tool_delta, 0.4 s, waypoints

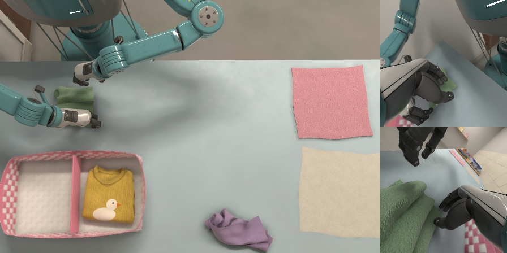R -346 1241 311, 2 100 0, 100 -2 0, 28, tips 15 25 125, 21 68 125, 4 68 125. L -316 1180 440, -1 100 0, 100 1 1, 31, tips 15 -24 125, 21 -70 125, 4 -70 125. Base. Camera 2042, 0 97 23, 100 0 0

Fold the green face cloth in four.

R500500503500500500499t500500499i500500500m500500500 L500500500500500500500t500500499i500500500m500500500 B500500500
